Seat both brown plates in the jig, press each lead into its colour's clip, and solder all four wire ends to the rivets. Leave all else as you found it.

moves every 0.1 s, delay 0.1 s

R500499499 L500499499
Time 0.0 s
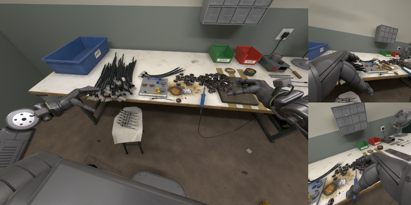C550 R581570331442556560569494572080t513490603i518589604m503590605r489590602l476588586e623579228 L436582324582552522504534406081t513510603i518411604m503411605r489410602l476412586e392597225 E514550

Lm500501500
Li498500500m500516499r500509501l500502501
Li496500500m500537488r500536496l502520506
Li496500500m501548468r502554473l505545497
Li497500500m502537463r502546457l506552474
Lm502517472r502523461l504535460
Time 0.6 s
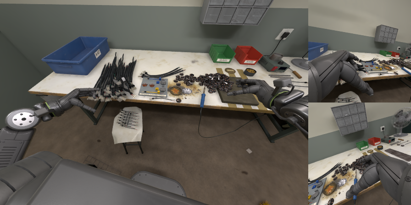C550 R581570331442556560569495572080t513490603i518589604m503590605r489590602l476588586e623579228 L436582324582553522504534406065t513510603i514411604m504454586r490456589l479444590e392597225 E514550

Lr501504479
Lm500502494l500501486
Lm500500496r500500498l501500498
Lr500499497l500499498
Ri501500500r500491501l500498501 Lr500500498l501500499
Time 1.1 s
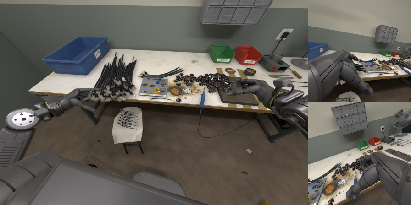C550 R581570331442556560569495572080t513490603i518589604m503590605r489590602l476588586e623579228 L436582324582553522504534406061t513511603i513411604m505464564r492467558l482468553e392597225 E514550

Rm501500500r500464495l502480506 Lr500500498l500500499
Ri502500500m502500500r502446473l505455497 Lr500500499l500500499
Rr502455456l506448474
Rl504465460
Rr501496480
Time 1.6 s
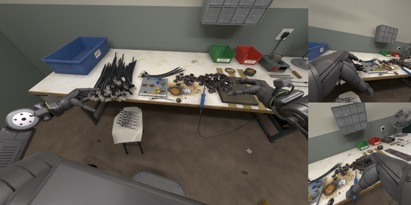C550 R581570331442556560569495572080t513490603i520589604m505590605r491534570l481536575e623579228 L436582324582553522504534406061t513511603i513411604m505463563r492467556l482467550e392597225 E514550

Rl500499486
Ri500499500r500501495l500501495
R500498499t500506501i500491501m500494500 L500498499t500494501i500505501
R500495499t500511501i500486501m500488500 L500495499t500491500i499510498
R500494499t500511501i500486501m500488500r500500499 L500494499t500489495i500512494
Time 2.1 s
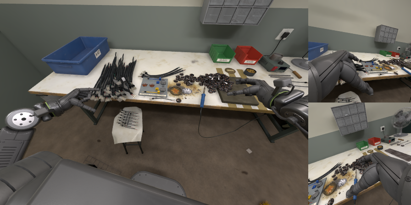C550 R581569331442556560569495572080t513492604i520583605m505587605r492534556l482533550e623579228 L436581324582553522504534406056t513508604i513414605m505463563r492466556l482467550e392597225 E514550

Rt500513500i500488500m500488500 Lt500487489i500513488
Rt500512500i500490500m500488500 Lt500487494i500508498m500500499r500500499
Rt500511500i500496500m500489500 Lt501483498i501515498m500500497r500500498l500500498
Rt500506500i500496500m500495500 Lt500499496i500501496m500501500r500500499l501500500
Rt500501500i500499500m500499500 Lt500496498i501505497m500501500l500500499
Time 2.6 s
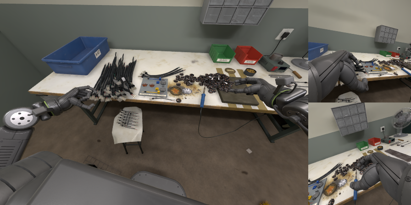C550 R581568331442556560569495572045t513510605i520568606m505568605r492534555l482533550e624578228 L436580324582553522504534406025t513487598i513434598m505463561r492467555l482467549e391596225 E514550

Rt500511499i500493499m500496499r500500499l500500499 Lt501487496i502511496m500500498r500499498l500499498
Rt500501500i500499500m500498500r500499500l501500500 Lt499504497i499496498m500500501r500500501l500500501
R499499499t500508499i500495499m500495499r500500499 Lt500499500i500502498m500499500r500499500l500500501
R499499498t500497500i500502500m500501500r500500501 L499499499t499511498i498489499m500500502r500500502
Rm500501500
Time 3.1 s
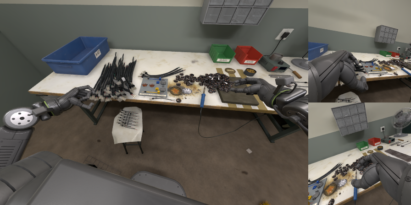C550 R581568331442556560569495572034t513517604i520563605m505564605r492534555l482533550e624578228 L436580324582553522504534406024t513486594i513436593m505463562r492466555l482467550e391596225 E514550

hold
R500499499
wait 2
R500499499 L500499499
R500494499e500495500 L500495499e500495499
R500487499e500487500 L500487499e500487499
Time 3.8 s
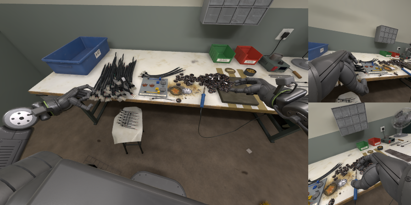C550 R581568331442556560569495572039t513514604i520565605m505566605r492534556l483533550e624578228 L435580324582552522504534406032t513491592i512430593m505464562r492466556l482467550e391596225 E514550

R500477499e500479500 L500477499e500479500
R500469499e500473502 L500469499e499473501
R500466499e500470502 L500466499e498470501
R500467499e500470501 L500468499e499470500
R500469499e500470500 L500469499e500470500
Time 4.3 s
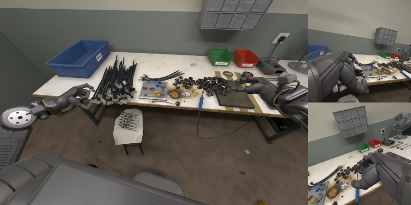C550 R581567331442556560569494572039t513514604i520565605m505566605r492534556l483533550e624578229 L436579324582553522504534406032t513491592i512430593m505464562r492466556l482467550e391596226 E514550

R500470499e500470500 L500470499e500471500
R499471499e500471500 L500471499e500472499
R499476499e500473498 L500476499e502474498
R500484499e499480497 L500484499e502481497
R500492499
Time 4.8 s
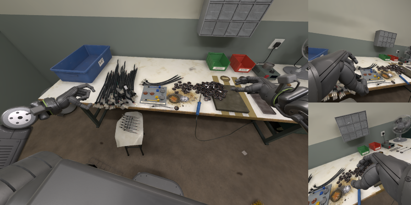C550 R581567331442556560569495572039t513514604i520565605m505566605r492534556l483533550e624579229 L436579324582553522504534406032t513491592i512430593m505464562r492466556l482467550e391597226 E514550

hold
hold
hold
B502500501
B511500508
B526501520
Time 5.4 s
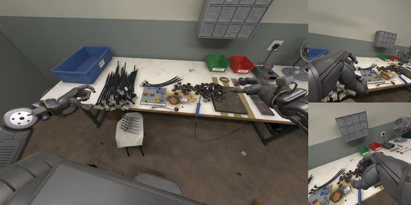C550 R581568331442556560569494572039t513514604i520565605m505566605r492534556l483533550e624578228 L436580324582552522504534406032t513491592i512430593m505464562r492466556l482467550e391596226 E514550

L500501503 B540503531
B547503536
B547503536
B541502531
B528502522
